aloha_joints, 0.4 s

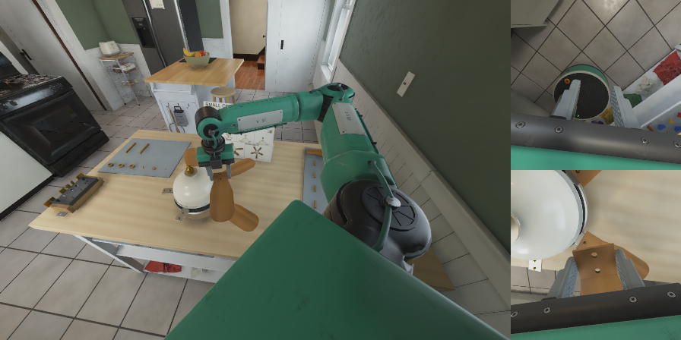R joints 93 61 -94 122 -90 88 98, 481 -277 230, 0 0 -100, -60 -80 0, 51. L joints 95 120 -80 131 97 -102 -99, 246 556 299, 0 1 -100, 94 -35 0, 42. Torso joints 741. Base. Head -47 45. Camera 109 -59 675, 48 -52 -71, -73 -68 0
[1.657, 2.101, -1.404, 2.289, 1.691, -1.780, -1.731, 0.38, 1.621, 1.067, -1.636, 2.131, -1.566, 1.540, 1.711, 0.46, 0.741, 0.000, 0.000, 0.000, -0.821, 0.786]

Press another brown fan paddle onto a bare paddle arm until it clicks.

[1.657, 2.102, -1.403, 2.289, 1.693, -1.781, -1.732, 0.38, 1.623, 0.765, -1.611, 1.992, -1.539, 1.549, 2.157, 0.37, 0.741, 0.000, 0.000, 0.000, -0.820, 0.786]
